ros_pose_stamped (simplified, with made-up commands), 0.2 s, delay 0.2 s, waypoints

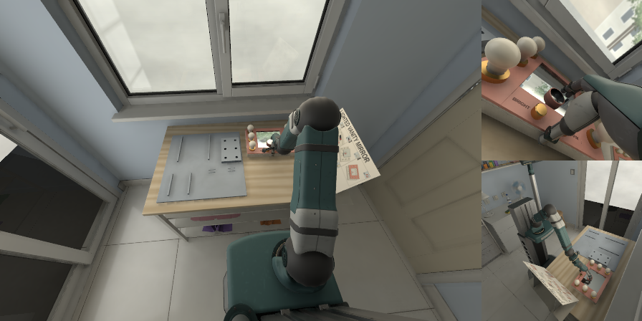R 668 -89 805, 24 -4 -97, 95 -17 25, 95, tips 18 -4 125, 24 106 124, 6 106 125. Base. Head -5 52. Camera 14 166 1528, 61 -6 -79, -9 -100 0
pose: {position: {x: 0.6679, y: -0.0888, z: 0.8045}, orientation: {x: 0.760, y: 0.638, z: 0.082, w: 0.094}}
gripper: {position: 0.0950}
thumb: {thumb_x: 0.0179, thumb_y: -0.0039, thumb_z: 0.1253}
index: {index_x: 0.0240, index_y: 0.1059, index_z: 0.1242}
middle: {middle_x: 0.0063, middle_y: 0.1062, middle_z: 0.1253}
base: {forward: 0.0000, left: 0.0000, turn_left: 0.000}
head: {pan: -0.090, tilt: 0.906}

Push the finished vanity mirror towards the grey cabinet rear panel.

pose: {position: {x: 0.6708, y: -0.0901, z: 0.8048}, orientation: {x: 0.761, y: 0.636, z: 0.086, w: 0.099}}
gripper: {position: 0.0908}
thumb: {thumb_x: 0.0164, thumb_y: -0.0003, thumb_z: 0.1264}
index: {index_x: 0.0239, index_y: 0.1054, index_z: 0.1244}
middle: {middle_x: 0.0062, middle_y: 0.1059, middle_z: 0.1251}
base: {forward: -0.0001, left: 0.0000, turn_left: 0.000}
